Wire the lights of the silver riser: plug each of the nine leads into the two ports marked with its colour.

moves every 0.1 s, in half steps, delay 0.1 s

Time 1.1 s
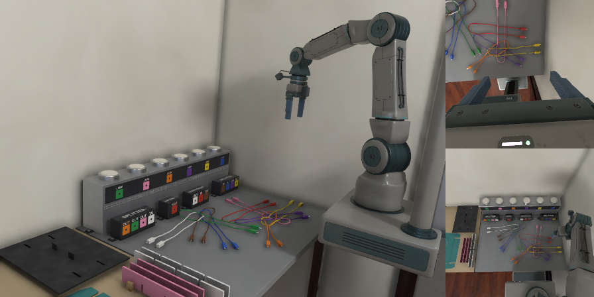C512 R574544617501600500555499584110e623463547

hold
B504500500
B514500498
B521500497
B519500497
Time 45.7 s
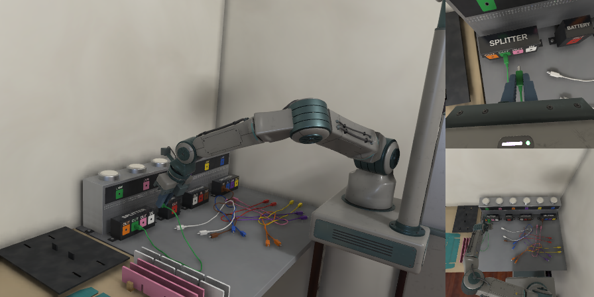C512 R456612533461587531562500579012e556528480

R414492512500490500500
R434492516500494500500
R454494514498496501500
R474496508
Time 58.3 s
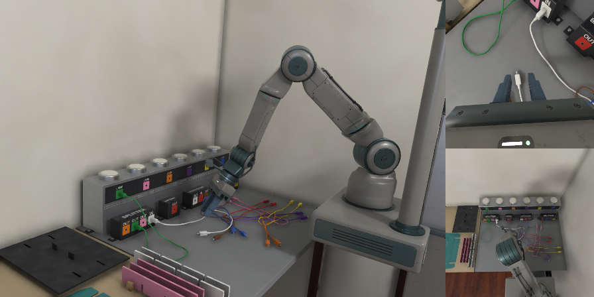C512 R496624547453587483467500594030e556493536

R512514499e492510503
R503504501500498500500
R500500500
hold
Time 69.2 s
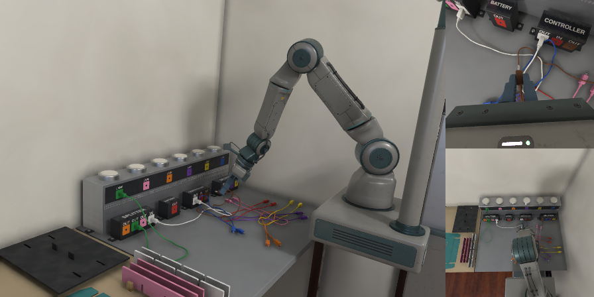C512 R509617586451587508518501598012e564486550

R507556592500548500500
R501562579503538501500
R496560565503528501500
R493546543500520500500e468548517
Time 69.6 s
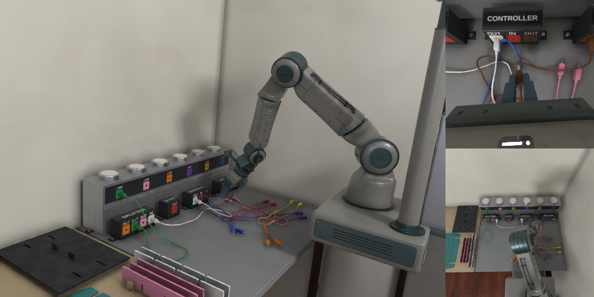C512 R510628605456587524548500587012e553497553

R496530527500512500500e483530518
R499514513e492514510
Re496506501
R499500498
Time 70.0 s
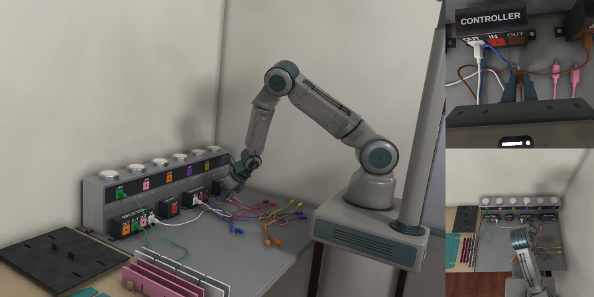C512 R509634610458587528555500584012e548505556

hold
hold
hold
R488500508
R477500516501500502500
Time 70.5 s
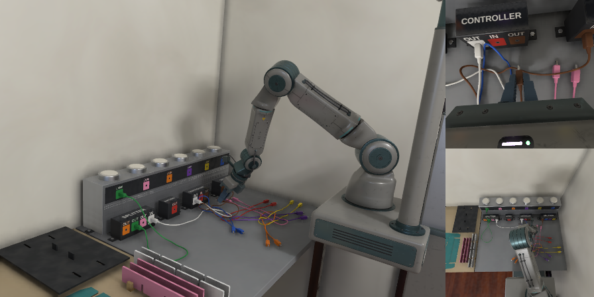C512 R509634610458587527555500584012e548505556

R464500525
R459500528501502502500
R463500527
R470500520
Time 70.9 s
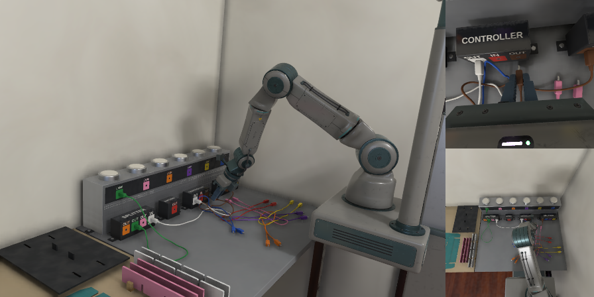C512 R501634615458586528555500583012e548507559

R475498517
R478498515
R480498513
R480498513501500504500
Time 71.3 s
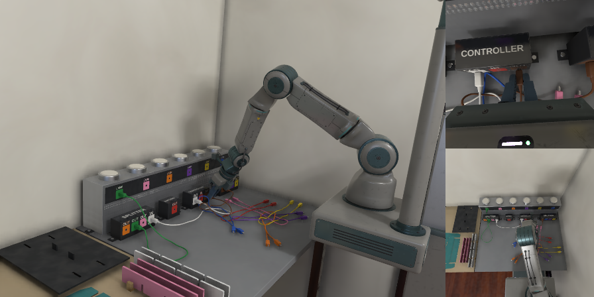C512 R497634617458587528555500583012e549508564

R483498511
hold
hold
R493500504e496502491
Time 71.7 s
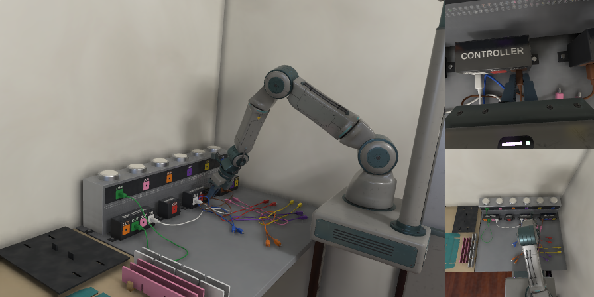C512 R497634618458587528555500583012e549508566

R502500499
R503498498
R502498499501500502518
R502498499
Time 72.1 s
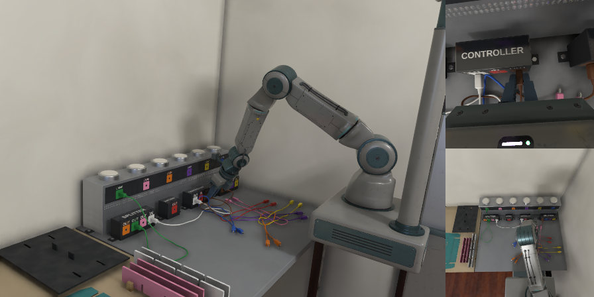C512 R497634618457586528555500583012e549508564

hold
hold
R502498499
R505492497
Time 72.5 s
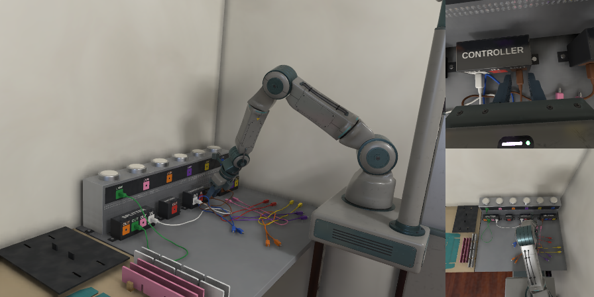C512 R497634618457586528555500583030e549508564

R508482494
R518466483500494500500
R530454470500484500500
R541448453502470499500
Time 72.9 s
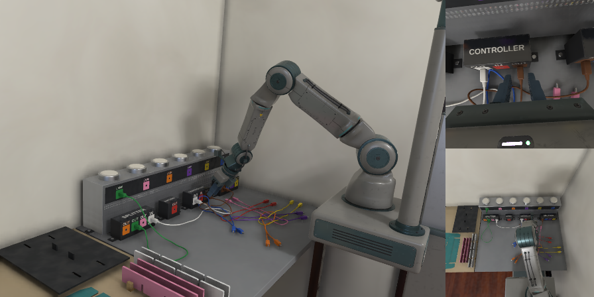C512 R500629615456586527553500585030e551504562

R545452441502456499500e553440503
R535460438499446498500e554448519
R525468444499440498500e548460525
R515476447499436498500
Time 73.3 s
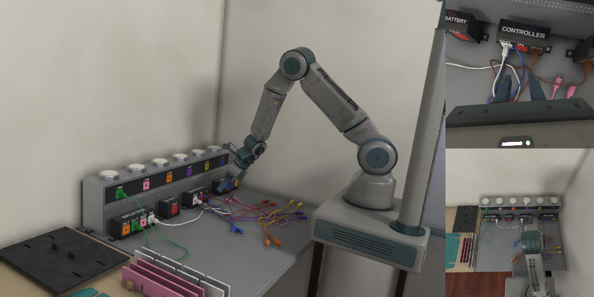C512 R508619603450586511522500597030e560492562

R507482449500436500500
R506488452500436500500
R508494451500436500500
R509498448502438499500
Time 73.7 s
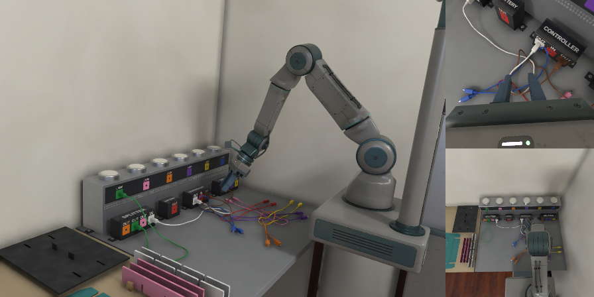C512 R510616593450586488476500597030e566488566

R510500447502438499500
R515504444499436498500
R520506443499436498500
R521508442500438500500
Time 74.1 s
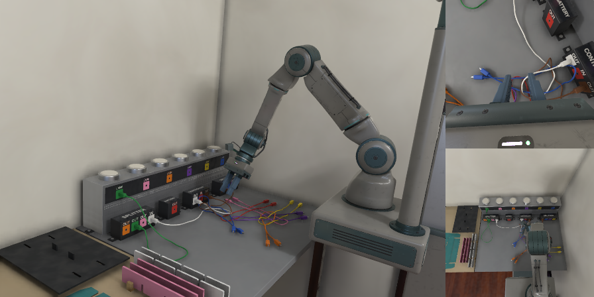C512 R512616581462586467435500576030e565490566

R520512441500438500500e479512487
R521520442500438500500e473518485
R521528442502438499500
R521532445502440499500
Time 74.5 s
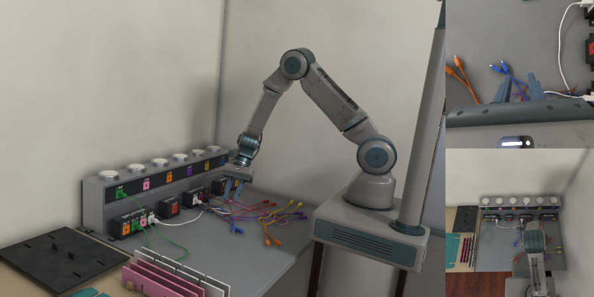C512 R517619569480586454408500540030e561492564

R518534452500446500500
R513528462500460500500
R508520476500474500500
R505510489
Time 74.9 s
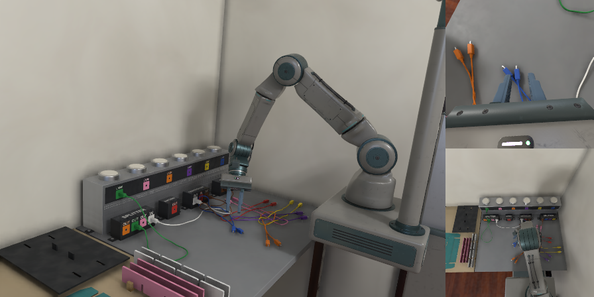C512 R520626560497587450400500506030e556497562

hold
hold
hold
hold
R500510490500500500497
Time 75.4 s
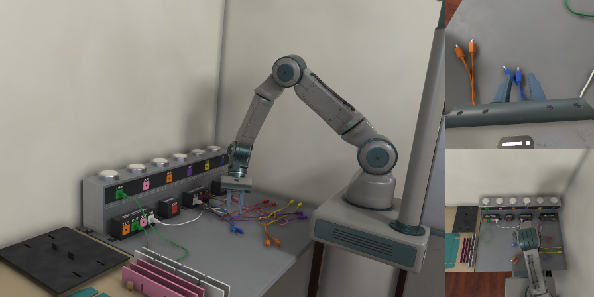C512 R520627559499586450400500503030e555498562

R502522477500502500492
R503538462e482520491
R505548458500504500500e478526493
R503550469e478530500
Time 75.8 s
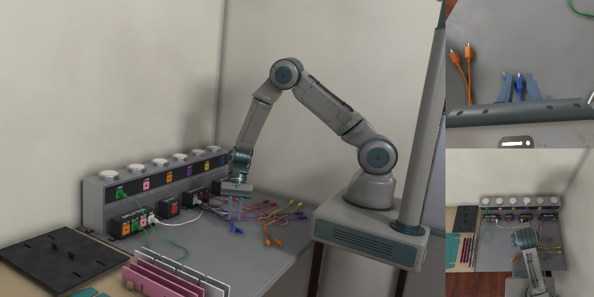C512 R521632553498586450400500504022e553501561

R501540487
R500526507
R502514521
R503506529
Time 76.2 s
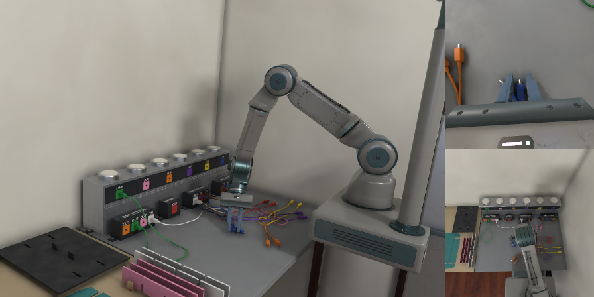C512 R521640552498586450400500505022e549506562

R503504529
R502504521
R500506514
hold
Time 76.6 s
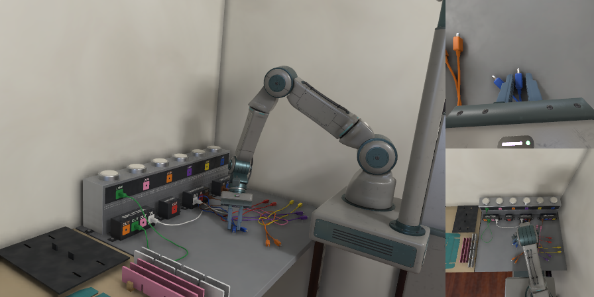C512 R521640556498586450400500505022e549508565

hold
hold
R500504507
R501504509503500501478
R501504512
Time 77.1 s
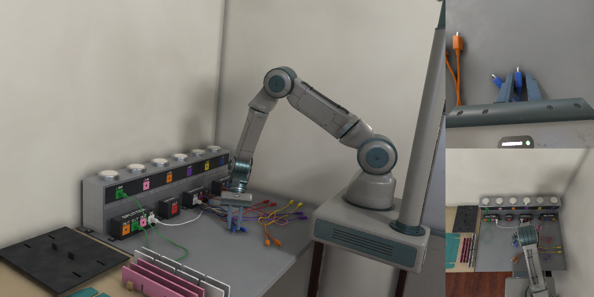C512 R521640557498586449400500505022e549508566

hold
hold
R498502501
R498494501
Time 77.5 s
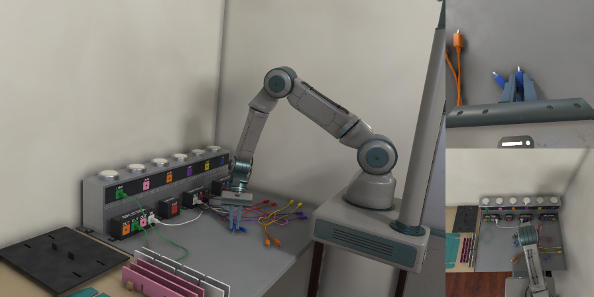C512 R522640558498586449400500505012e549508566

R498480504501502502500
R499456513500510500500
R502436528500520500500e534450494
R502424549500536500500e545442499
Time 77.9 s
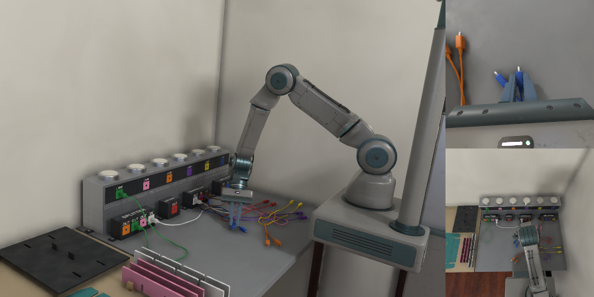C512 R521636559496587450400500508012e552504566

R502420567498550501500e553442507
R503428583497558499500
R503440590499560498500
R501454594500562500500
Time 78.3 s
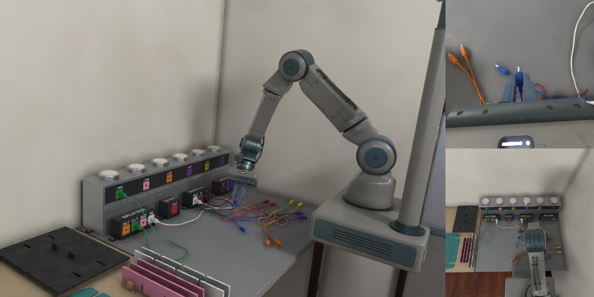C512 R522620572480586454408500540012e562493566

R500464597500564500500
R502474600500564500500
R502482603500564500500e517494515
R505490603500564500500e511500517
